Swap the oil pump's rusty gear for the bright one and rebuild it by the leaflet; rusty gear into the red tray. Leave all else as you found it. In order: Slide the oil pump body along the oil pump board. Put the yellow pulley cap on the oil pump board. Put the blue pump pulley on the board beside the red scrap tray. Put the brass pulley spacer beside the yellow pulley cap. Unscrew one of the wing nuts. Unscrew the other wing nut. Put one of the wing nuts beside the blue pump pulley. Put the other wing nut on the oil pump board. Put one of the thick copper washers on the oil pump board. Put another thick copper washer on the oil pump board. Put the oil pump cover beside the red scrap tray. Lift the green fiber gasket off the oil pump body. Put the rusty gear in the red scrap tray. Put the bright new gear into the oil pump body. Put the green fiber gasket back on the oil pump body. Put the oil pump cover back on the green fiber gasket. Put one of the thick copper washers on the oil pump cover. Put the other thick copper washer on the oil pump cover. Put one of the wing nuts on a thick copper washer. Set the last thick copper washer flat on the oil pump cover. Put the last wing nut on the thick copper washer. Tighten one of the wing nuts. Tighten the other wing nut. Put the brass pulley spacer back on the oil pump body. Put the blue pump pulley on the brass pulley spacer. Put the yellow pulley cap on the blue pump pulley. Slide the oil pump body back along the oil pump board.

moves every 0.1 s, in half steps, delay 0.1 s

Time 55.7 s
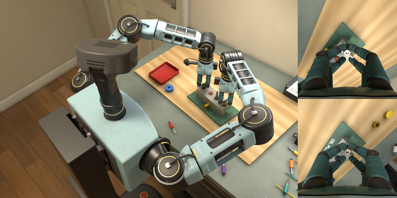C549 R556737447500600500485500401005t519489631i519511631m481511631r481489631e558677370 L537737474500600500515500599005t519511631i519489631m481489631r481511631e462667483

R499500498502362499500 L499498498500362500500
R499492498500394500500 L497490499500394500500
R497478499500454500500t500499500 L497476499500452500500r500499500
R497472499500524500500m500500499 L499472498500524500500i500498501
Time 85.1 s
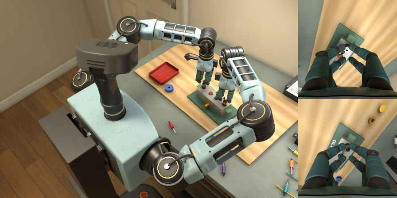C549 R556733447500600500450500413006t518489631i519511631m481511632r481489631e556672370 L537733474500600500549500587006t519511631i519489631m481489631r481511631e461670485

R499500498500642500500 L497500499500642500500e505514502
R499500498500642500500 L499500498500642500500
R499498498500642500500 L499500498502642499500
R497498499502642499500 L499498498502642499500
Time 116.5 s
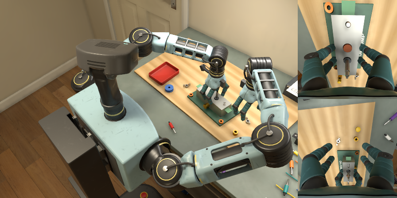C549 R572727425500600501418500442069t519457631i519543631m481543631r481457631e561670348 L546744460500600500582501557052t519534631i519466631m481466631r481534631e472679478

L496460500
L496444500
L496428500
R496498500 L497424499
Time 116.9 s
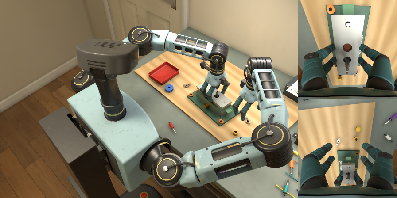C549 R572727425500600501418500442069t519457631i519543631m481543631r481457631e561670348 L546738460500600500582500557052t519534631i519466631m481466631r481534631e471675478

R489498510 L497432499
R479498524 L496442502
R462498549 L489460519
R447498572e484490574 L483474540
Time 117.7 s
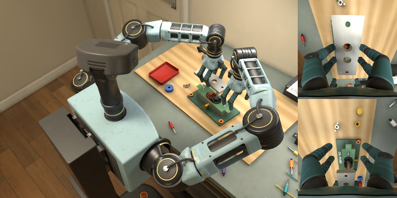C549 R560727442500600500418500443069t519457631i519543631m481543631r481457631e556668368 L542726473500600499582500557052t519534631i519466631m481466631r481534631e464672484

R429506595 L451538624
R436518582502500499500 L455540618502502499500
R453544558 L463536595
R473568532 L472530573
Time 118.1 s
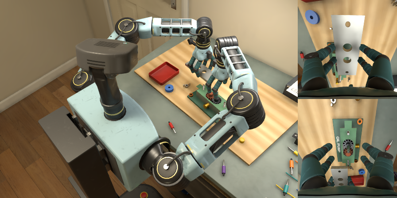C549 R549728458500600499418499443069t519457631i519543631m481543631r481457631e548670382 L534733494500600499582500557052t519534631i519466631m481466631r481534631e456675490

R489572510 L477532557
R497556499 L480542553
R500532496 L478566554
L476586555
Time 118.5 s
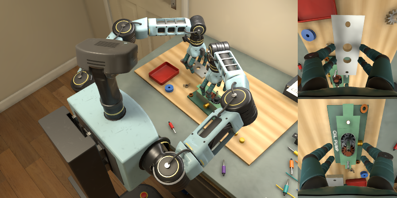C549 R547739461500600499418500443069t519457631i519543631m481543631r481457631e548675385 L531739504500600499582500557052t519534631i519466631m481466631r481534631e454678492

R499504498 L482584543
L489566526
L494536510
hold
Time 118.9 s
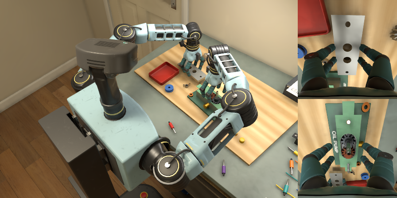C549 R547741461500600500418500443069t519457631i519543631m481543631r481457631e548675384 L528752512500600499582500557052t519534631i519466631m481466631r481534631e454685494

hold
hold
hold
hold
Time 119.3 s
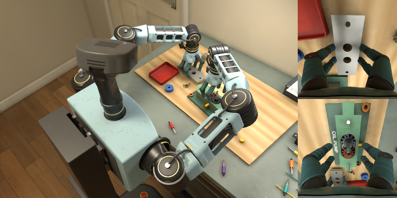C549 R547741461500600500418500443069t519457631i519543631m481543631r481457631e548675384 L527755513500600500582500557052t519534631i519466631m481466631r481534631e453686494

hold
R500498496 L500496496
R501498493 L501496493
hold
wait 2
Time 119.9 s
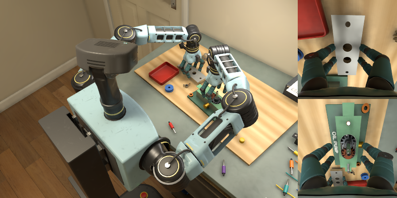C549 R547741460500600500418500443069t519457631i519543631m481543631r481457631e549675384 L528755513500600500582500557052t519534631i519466631m481466631r481534631e454686494

hold
R495512496 L499502498t500486498i500523495m500523495r500477495
R495528496 L499506498500502500500t500487498i500522495m500521495r500479495
R495536496 L499510498t500488499i500520496m500520496r500480496
R497536495 L498510496t500489499m500519496r500481496
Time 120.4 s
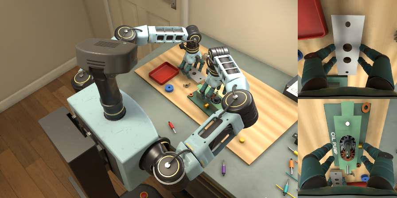C549 R547743460500600500418500443069t519457631i519543631m481543631r481457631e549676384 L528756513500600500583500556052t519534631i519466631m481466631r481534631e454686494

R498524496 Li500519496r500482496
Lm500518496
R498502496 L498498496i500518496
Rt500505500i500496500m500495500r500505500 Lt500492499i500514498m500513498r500487498
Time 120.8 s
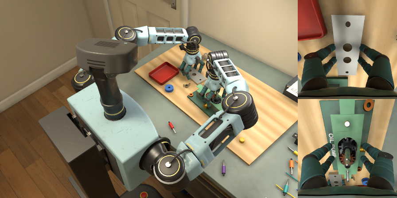C549 R546747460500600500418500443069t519457631i519543631m481543631r481457631e549678384 L528757513500600500583500556052t519535631i519466631m481466631r481534631e454687494

Lt500497500i500505500m500504500r500496500
Rt500505500i500496500m500495500 Lt500501500i500499500m500499500r500501500
Rt500505500i500495500m500495500r500505500 Lt500503500i500497500m500497500r500503500
Rt500501500i500499500m500499500r500501500 Lt500505500i500495500m500495500r500505500
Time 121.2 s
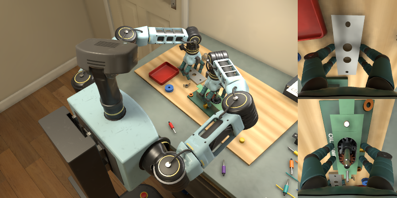C549 R546747460500600500418500443060t519462631i519539631m481538631r481461631e549678384 L528757513500600500583500556056t519536631i519464631m481464631r481536631e454687494

Rt500504500i500493500m500493500r500507500 Lt500508500i500492500m500492500r500508500
Rt500508499i500488498m500488498r500512498 Lt500506500i500494500m500494500r500506500
Rt500512498i500483497m500483497r500518497 L499500498t500503500m500497500
Rt500509499i500487498m500487498r500514498 L499496498i500499500
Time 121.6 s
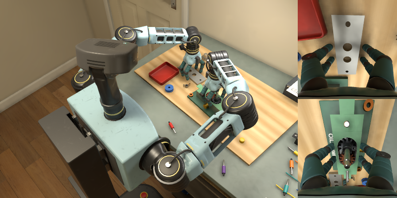C549 R546748460500600500418500443053t519465631i519534631m481534631r481465631e549678384 L528757513500600500583500556070t519543631i519457631m481457631r481543631e454687494

R499492498t500506499i500492499m500491499r500509499 L498482496
R499482498t500504499i500495499m500494499r500506499 L497462495
R498464496t500502500i500497500m500496500r500504500 L491438482
R498446496i500498500m500497500r500502500 L482420469t500494500i500506500m500506500r500494500
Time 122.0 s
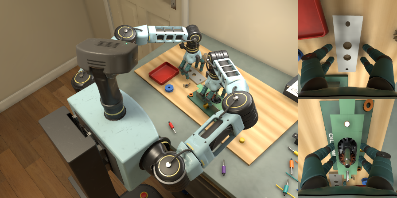C549 R546747460500600500418500443054t519465631i519535631m481535631r481465631e549678384 L528754512500600500583500556070t519543631i519457631m481457631r481543631e454686494

R498436496t500500501i500499500m500498500r500501500 L474410453501498502500t500488500i500512500m500512500r500488500
R498434496m500499500r500501500 L470406446t500488500m500512500
R501436497i500501500m500499500r500500499 L469408444t500488500i500512500m500512500r500488500e470450502
R501442497 L470412446498498501500t500495500i500505500m500505500r500495500
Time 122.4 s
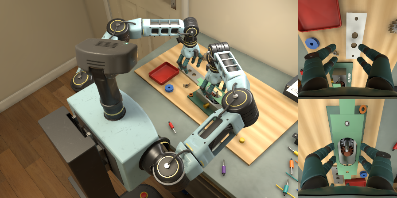C549 R546736460500600500418500443054t519465631i519535631m481535631r481465631e549674383 L524739505501600501582499557048t519532631i519467631m481468631r481533631e448679496

R499450498i500499500r500502500 L475430456t500495499i500507499m500507499r500493499
R499458494t500502499i500496500m500497500r500504500 L482450469t500495500i500505500m500505500r500495500
R509472482 L490472480i500505500m500505500r500495500
R524484463t500504499i500494499m500494499r500505499 Lt500496499i500506499m500506499r500494499
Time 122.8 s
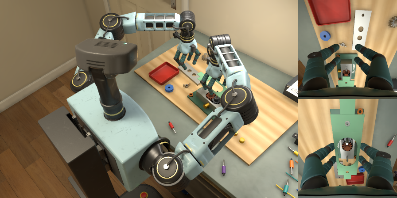C549 R546728460500600500418500443053t519465631i519535631m481535631r481465631e548670383 L520728499501600500582499557034t519525631i519474631m481475631r481526631e443672496

R543494435t500503500i500497500m500496500r500504500 Lt500499500i500501500m500501500r500499500
R561498408t500502500m500497500r500502500e543488417 Li500501500r500499500
R572502391t500501500i500499500m500498500
R578504384m500498500r500501500
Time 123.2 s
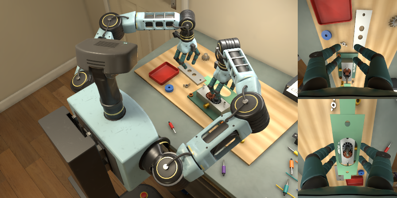C549 R554727449500600500418501443053t519466631i519535631m481535631r481465631e553668374 L520727498500600500582500557029t519523631i519477631m481477631r481523631e443672496

R576506385i500499500
R571508389t500501500m500499500
R559508409r500501500
R542506433i500499500
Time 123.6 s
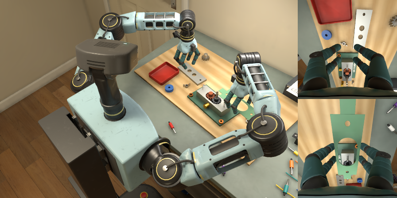C549 R567728430500600501418501443053t519466631i519535631m481535631r481465631e560669355 L520727498500600500582500557029t519523631i519477631m481477631r481523631e443672496

R523502461
hold
hold
hold
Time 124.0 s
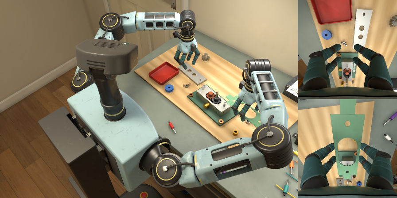C549 R571728424500600500418500443053t519466631i519536631m481535631r481465631e561670348 L520727498500600500582500557029t519523631i519477631m481477631r481523631e443672496

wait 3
L497500499
R498498501
hold
hold
L497498499
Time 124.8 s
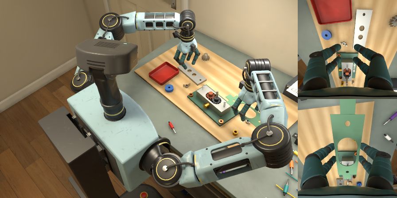C549 R571728424500600500418500443053t519466631i519536631m481535631r481465631e561670348 L520727498500600500582500557029t519523631i519477631m481477631r481523631e443672496

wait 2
L507502487
L517504471
L536510443
L553516419
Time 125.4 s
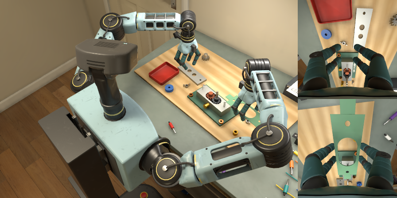C549 R571728424500600500418500443053t519466631i519536631m481535631r481465631e561670348 L521727496500600500582500557029t519523631i519477631m481477631r481523631e444672495

L564520402
L569522393
L569522393
L563522400
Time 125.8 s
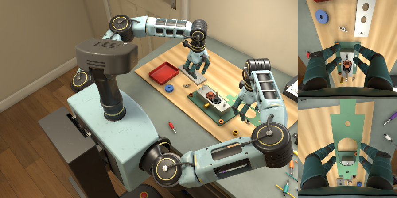C549 R571728424500600500418500443053t519466631i519536631m481535631r481465631e561670348 L531730482499600500582500557029t519523631i519477631m481477631r481523631e455672490

L545528425
L526530455
L509524482
L502512495
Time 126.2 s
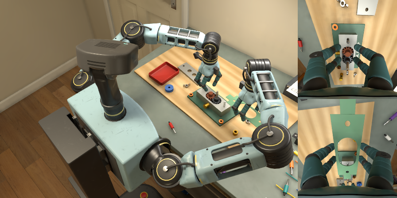C549 R572728424500600500418500443053t519466631i519536631m481535631r481465631e561670348 L540735468499600500582501557029t519523631i519477631m481477631r481523631e465675483

hold
L497500499
hold
hold
hold
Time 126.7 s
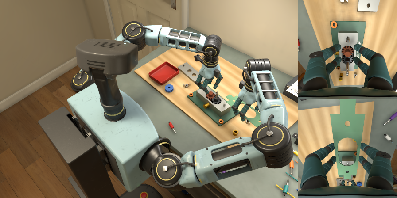C549 R571728424500600500418500443053t519466631i519536631m481535631r481465631e561670348 L541737467500600500582500557029t519523631i519477631m481477631r481523631e466675483

hold
L496498502
hold
hold
L496500500
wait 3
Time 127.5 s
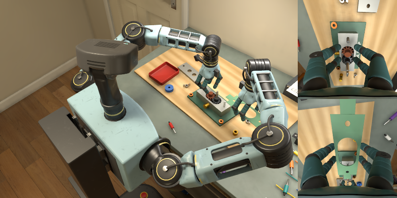C549 R571728424500600500418500443053t519466631i519536631m481535631r481465631e561670348 L541737468500600500582500557029t519523631i519477631m481477631r481523631e466675483

L500514500e506500495
L502528499502500499500e509510495
L502536499e507512496
L499536498
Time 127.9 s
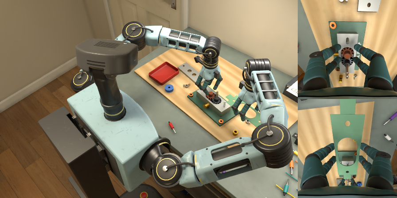C549 R571728424500600500418500443053t519466631i519536631m481535631r481465631e561670348 L541740468500600500582500557029t519523631i519477631m481477631r481523631e466676483

L497526499
L497512499500500500500
hold
Lt500495500i500505500m500505500r500495500
